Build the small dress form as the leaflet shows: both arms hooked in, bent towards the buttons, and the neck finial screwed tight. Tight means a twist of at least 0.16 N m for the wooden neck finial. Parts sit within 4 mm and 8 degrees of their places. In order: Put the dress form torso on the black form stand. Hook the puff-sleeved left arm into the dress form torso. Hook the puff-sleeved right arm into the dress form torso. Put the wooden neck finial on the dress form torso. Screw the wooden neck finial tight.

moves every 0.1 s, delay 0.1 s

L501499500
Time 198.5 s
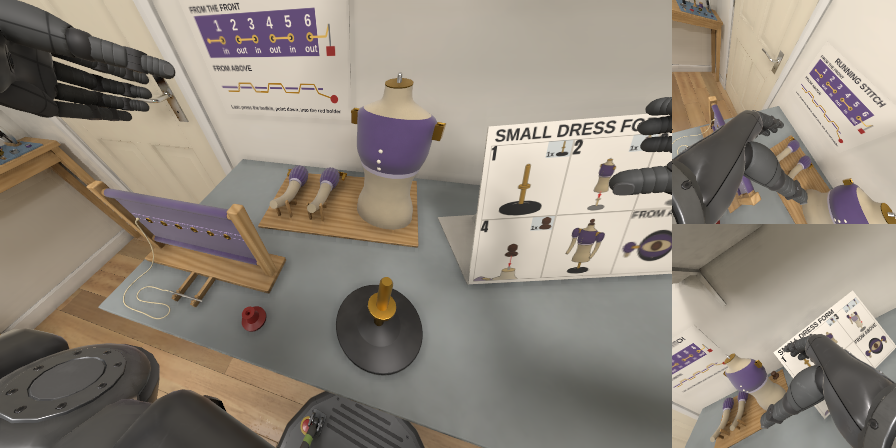C548 R555527292439541568573496568096t515488623i521606624m504606625r487607622l472604602e626557227 L443517327563549560576477439096t515512623i521394624m504394625r487393622l472396602e368530266

B498502497
R501499500 B493506491
B486511482
B478517473
L496499497 B471522464
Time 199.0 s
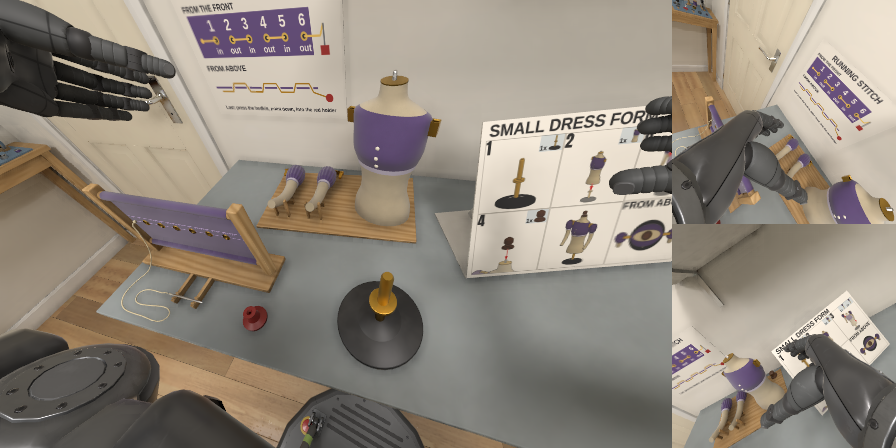C548 R555527292439541568573497568096t515488623i521606624m504606625r487607622l472604602e626556228 L443517327563550559576477439096t515512623i521394624m504394625r487393622l472396602e368530265

B466528456
B461532449
B457536443
B453540439
R498499499 B451542436
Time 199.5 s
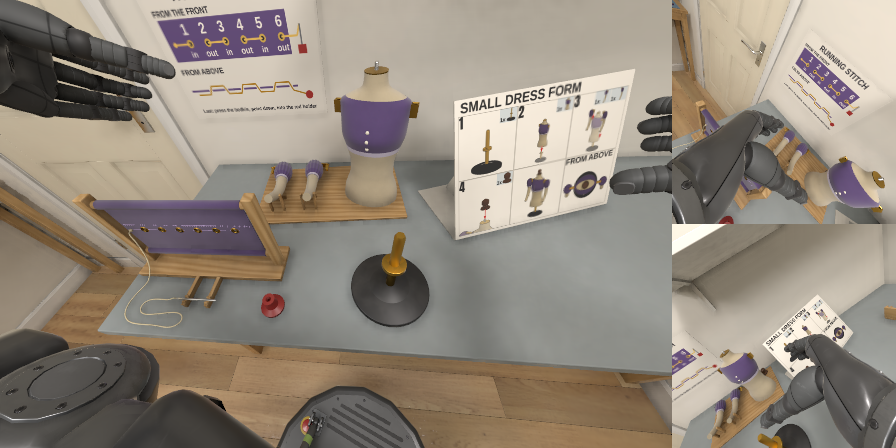C548 R555527292439541568573497568096t515488623i521606624m504606625r487607622l472604602e628557232 L443517327563550560576477439096t515512623i521394624m504394625r487393622l472396602e369530265

B449544432
B448545430
B448545431
B449543434
B450542435
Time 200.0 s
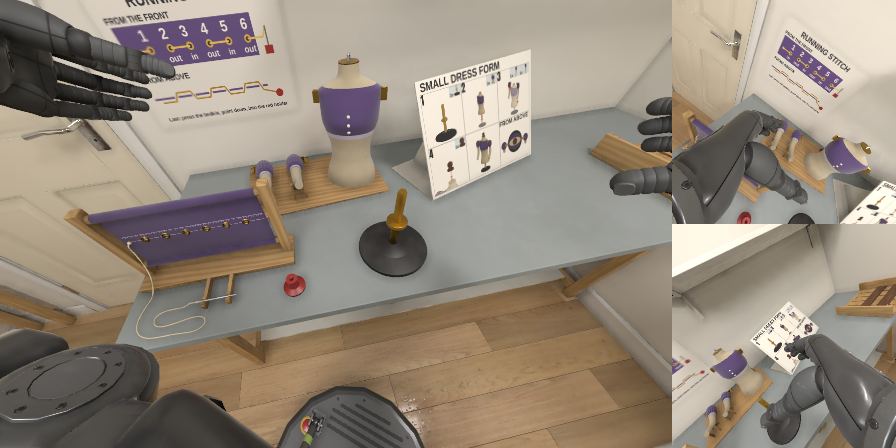C548 R555527292439541568573496568096t515488623i521606624m504606625r487607622l472604602e629557233 L443517327563549560576477439096t515512623i521394624m504394625r487393622l472396602e370530265

B454539439
B457536443
B462532450
B467527457
B472522464
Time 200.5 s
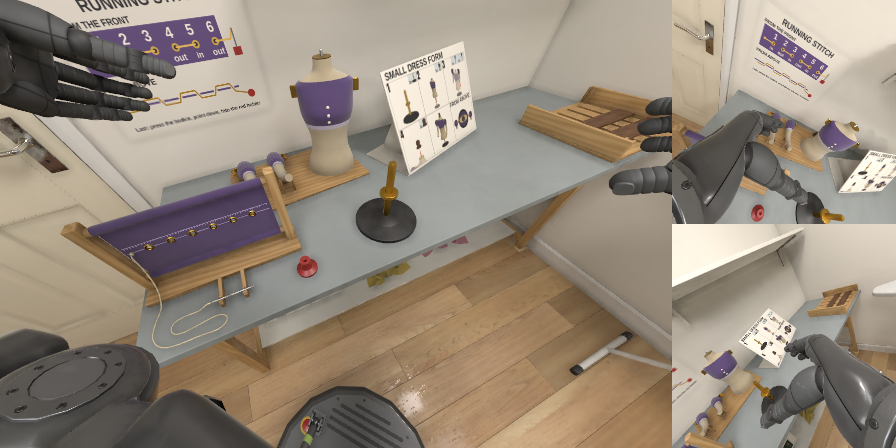C548 R555527292439541568573496568096t515488623i521606624m504606625r487607622l472604602e628557231 L443517327563549560575477439096t515512623i521394624m504394625r487393622l472396602e370530266

B479517473
B486511482
B493505491
hold
hold
